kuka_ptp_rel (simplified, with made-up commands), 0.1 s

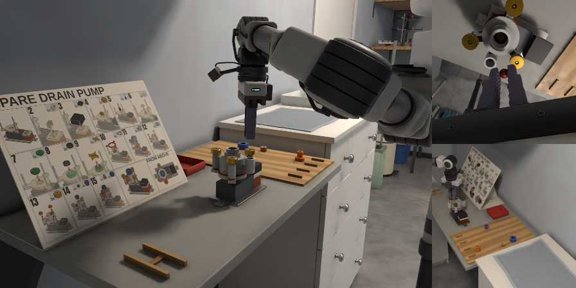R joints -69 105 67 129 64 98 96, 577 8 163, 1 0 -100, 34 -94 0, 12. Torso joints 614. Base. Camera 419 858 363, 26 -93 -26, -96 -27 1

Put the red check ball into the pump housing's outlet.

PTP_REL {A1 -0.69, A2 -0.78, A3 0.86, A4 0.88, A5 1.05, A6 -0.40, A7 0.22}
GRIP(6.7)
